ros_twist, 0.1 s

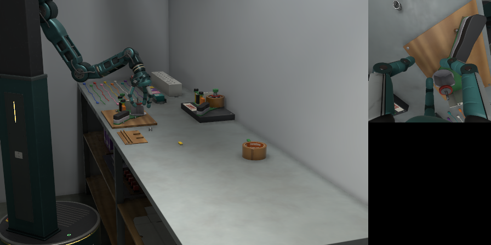R 188 -473 894, -1 -1 -100, 28 96 -1, 57, tips 0 -44 152, 29 17 153, -28 16 153. Base. Camera -2024 -1818 1526, 86 43 -27, 45 -89 0

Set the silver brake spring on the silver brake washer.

twist: {linear: {x: -0.077, y: -0.079, z: -0.028}, angular: {x: 0.00, y: 0.00, z: 0.00}}
gripper: {position: 0.038}
thumb: {thumb_x: 0.000, thumb_y: 0.037, thumb_z: 0.000}
index: {index_x: 0.000, index_y: 0.000, index_z: 0.000}
middle: {middle_x: 0.000, middle_y: 0.000, middle_z: 0.000}
cmd_vel: {linear: {x: 0.000, y: 0.000}, angular: {z: 0.00}}
